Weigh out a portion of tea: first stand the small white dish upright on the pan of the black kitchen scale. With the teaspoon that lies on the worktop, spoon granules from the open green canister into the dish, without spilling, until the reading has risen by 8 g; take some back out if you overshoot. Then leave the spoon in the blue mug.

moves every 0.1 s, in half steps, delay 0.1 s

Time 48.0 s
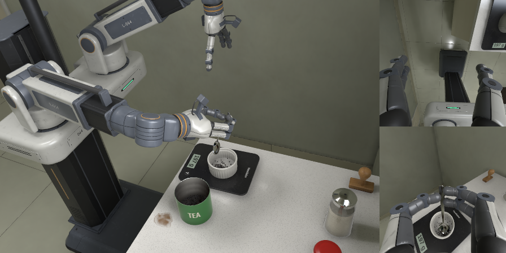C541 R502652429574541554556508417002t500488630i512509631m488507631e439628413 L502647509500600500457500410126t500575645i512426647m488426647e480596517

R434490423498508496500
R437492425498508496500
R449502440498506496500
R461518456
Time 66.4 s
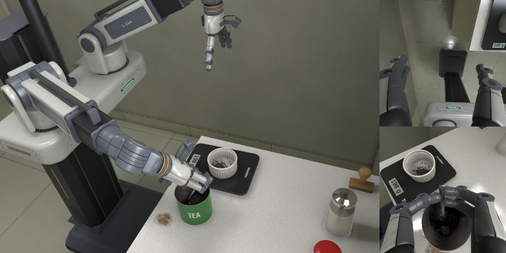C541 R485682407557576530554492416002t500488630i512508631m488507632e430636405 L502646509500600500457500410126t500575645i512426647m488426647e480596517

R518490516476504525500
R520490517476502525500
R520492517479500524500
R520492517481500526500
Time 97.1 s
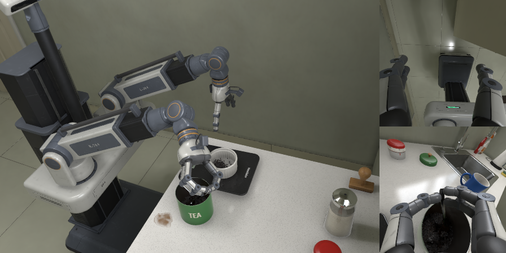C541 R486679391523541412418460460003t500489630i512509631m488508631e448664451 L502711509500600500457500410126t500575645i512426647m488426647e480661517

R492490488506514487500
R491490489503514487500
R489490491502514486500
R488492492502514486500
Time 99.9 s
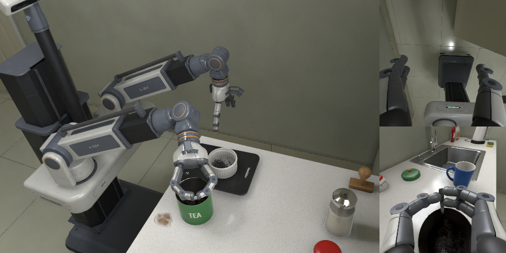C541 R479677385507537408401496491002t500488631i512508631m488508630e452663448 L502711509500600500457500410126t500575645i512426647m488426647e480661517

R495506496504484495500
R495504496505486494500
R496502499505486494500
R497502500504488495500
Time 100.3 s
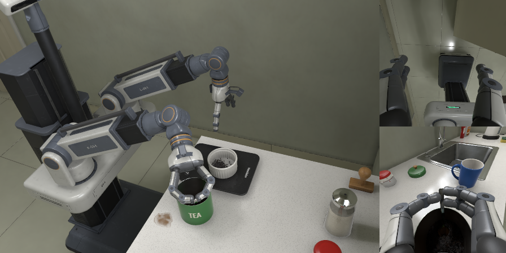C541 R478678385519540410402500479002t500488631i512508631m488508630e445663446 L502711509500600500457500410126t500575645i512426647m488426647e480661517

hold
hold
hold
Rt500503498i500498499m500499499
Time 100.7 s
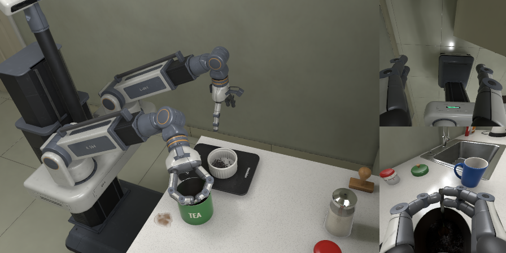C541 R478679385523541412403502476002t500488631i512508631m488508630e442663446 L502711509500600500457500410126t500575645i512426647m488426647e480661517

Rt500501500i500499500m500499500
Rt500499500i500501500m500501500
Rt500497500i500503500m500503500
Rt500496500i500504500m500504500
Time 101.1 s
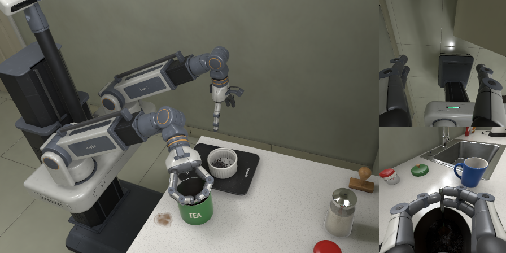C541 R478679385523541412403502476003t500488631i512508631m488508630e442663446 L502711509500600500457500410126t500575645i512426647m488426647e480661517

Rt500494500i500507500m500507500
Rt500496499m500506500
Rt500498499
hold
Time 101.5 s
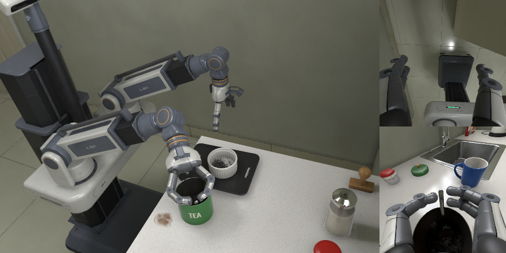C541 R478679385523541412403502476015t500482630i512515631m488514630e442663446 L502711509500600500457500410126t500575645i512426647m488426647e480661517

hold
hold
hold
hold
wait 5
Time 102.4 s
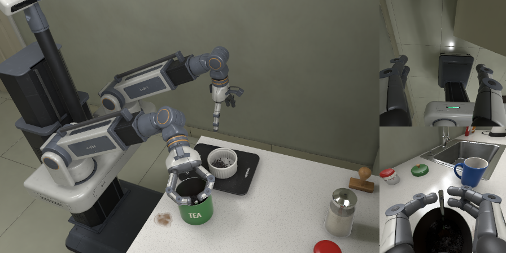C541 R478679385523541412403502476016t500482630i512516631m488516630e442663446 L502711509500600500457500410126t500575645i512426647m488426647e480661517

hold
R498500499504500501500
R499504502509500502500
R499506502512500505500
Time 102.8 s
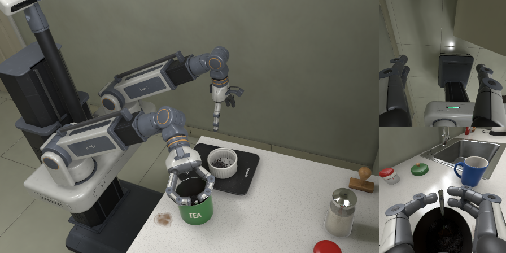C541 R478679384523543412403502476016t500482630i512516631m488516630e442663445 L502711509500600500457500410126t500575645i512426647m488426647e480661517

R499506502513500506500
R499506502513500503500
R499504502510500501500
R499500502504500501500
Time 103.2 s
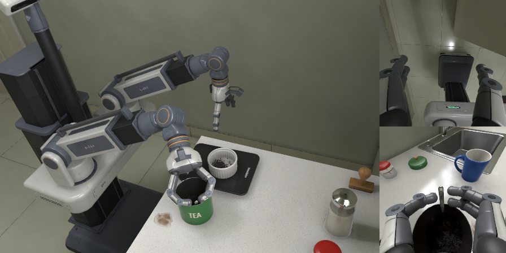C541 R478681385521551417403501476016t500482630i512516631m488516630e443660443 L502711509500600500457500410126t500575645i512426647m488426647e480661517

R499498502502500501500
hold
hold
hold
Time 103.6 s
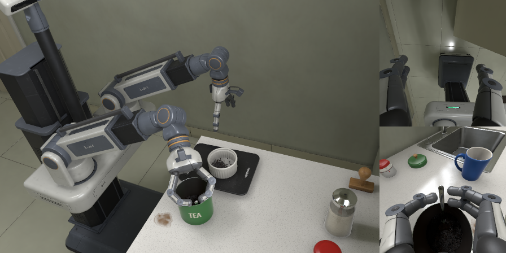C541 R479682385521552418403501476016t500482630i512516631m488516630e444660443 L502711509500600500457500410126t500575645i512426647m488426647e480661517

hold
hold
hold
Rt500506500i500495500m500495500
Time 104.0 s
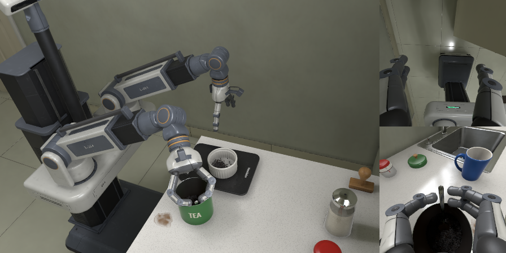C541 R479682385521552417403501476016t500482630i512516631m488516630e444660443 L502711509500600500457500410126t500575645i512426647m488426647e480661517

hold
Ri500495500
Rt500504500i500494500m500495500
Rt500503500i500494500m500495500
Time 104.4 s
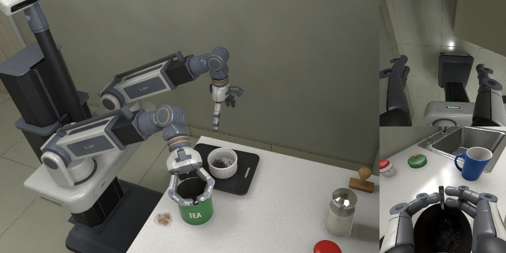C541 R479682385521552417403501476006t500488630i512511631m488511630e444660443 L502711509500600500457500410126t500575645i512426647m488426647e480661517

Rt500503500i500494500m500495500
Rt500500499i500499499m500499500
Rt500502497i500499498m500499499
Rt500504496i500498497
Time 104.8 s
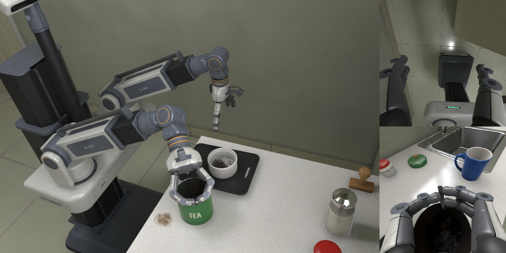C541 R479682385521552417403501476002t500488631i512507631m488508631e444660443 L502711509500600500457500410126t500575645i512426647m488426647e480661517

Ri500498499m500499499
Rm500498499
hold
hold
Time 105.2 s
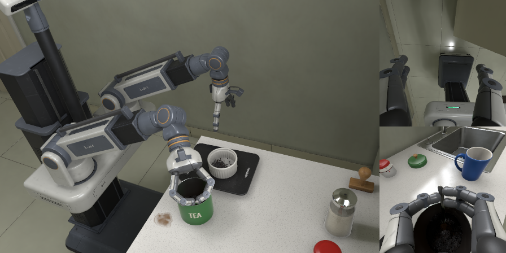C541 R479682385521552417403501476002t500488630i512507630m488508630e444660443 L502711509500600500457500410126t500575645i512426647m488426647e480661517

hold
hold
hold
Rt500503499i500499500m500499500
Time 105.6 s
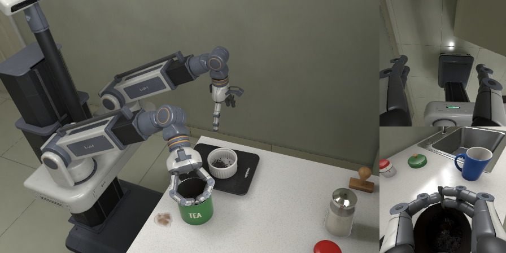C541 R479682385521552417403501476002t500488630i512507630m488508630e444660443 L502711509500600500457500410126t500575645i512426647m488426647e480661517

Rt500501500
Rt500499500i500501500m500501500
Rt500497500i500503500m500503500
Rt500495500i500505500m500505500
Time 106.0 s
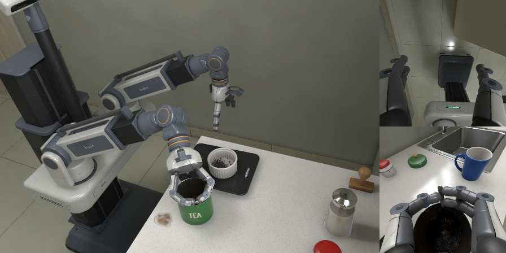C541 R479682385521552417403501476003t500488630i512508630m488508630e444660443 L502711509500600500457500410126t500575645i512426647m488426647e480661517

Rt500495500i500505500m500505500
Rt500498499i500505500
Rm500502500
hold
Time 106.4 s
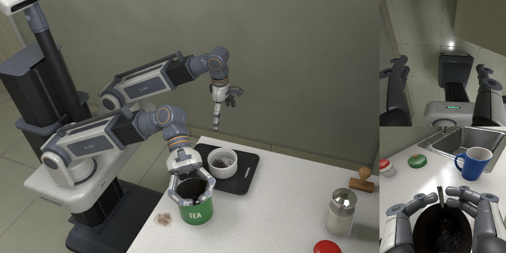C541 R479682385521552417403501476013t500484630i512513630m488513630e444660443 L502711509500600500457500410126t500575645i512426647m488426647e480661517

hold
Rm500501500
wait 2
R500498500499506504500
R502498501497512510500
R503498503495518515500
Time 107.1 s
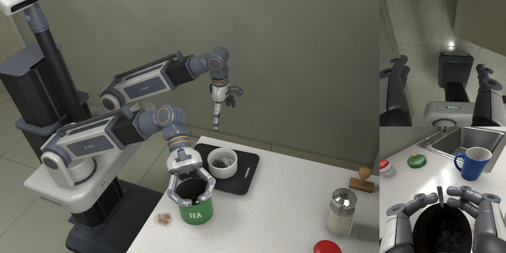C541 R478682385519552417403499477014t500484629i512515631m488515630e445660443 L502711509500600500457500410126t500575645i512426647m488426647e480661517

R500496503494520516500
R502498501494520516500
R502498501495518515500
R500498503498514511500
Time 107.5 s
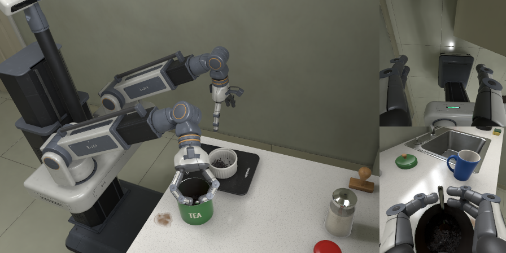C541 R479682385502550414401488491014t500484629i512515631m488515630e455660444 L502711509500600500457500410126t500575645i512426647m488426647e480661517

R499498502499508507500
hold
R497496500500502500500
hold
